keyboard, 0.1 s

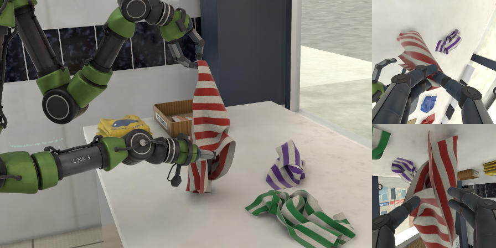R 8 460 1178, 36 39 85, -92 0 39, 45, tips 0 -32 145, 12 31 147, -12 31 147. L 13 235 1280, 41 90 15, 79 -43 43, 0, tips 0 7 145, 12 -3 147, -12 -3 147. Base. Camera 644, -2 30 95, 100 5 0

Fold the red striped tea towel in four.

R> d1 w1 x1
